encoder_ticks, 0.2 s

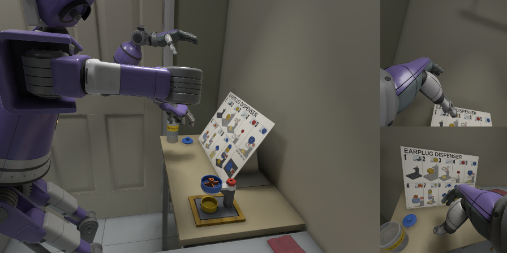R joints 111 23 -103 119 -139 97 -29, 486 -8 156, 27 29 -92, 73 -68 0, 68, tips 15 5 124, 24 88 125, 6 88 125, -10 40 66. L joints 65 37 -6 116 64 -55 47, 563 139 451, 37 -83 -42, -85 -11 -52, 96, tips 15 12 123, 21 -106 124, 4 -106 125, -13 -107 122. Torso joints 448. Base. Camera 102 -815 532, 43 81 -40, 89 -45 6
3308,2304,871,3404,464,3153,1713,68,15,5,124,24,88,125,6,88,125,-10,40,66,2786,2470,1984,3366,2779,1422,2580,96,15,12,123,21,-106,124,4,-106,125,-13,-107,122,448,0,0,2048

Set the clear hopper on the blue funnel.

3308,2173,865,3298,485,3181,1809,68,15,5,124,24,88,125,6,89,125,-10,40,66,2784,2470,1985,3366,2781,1423,2578,96,15,12,123,21,-106,124,4,-106,125,-13,-107,122,449,0,0,2048
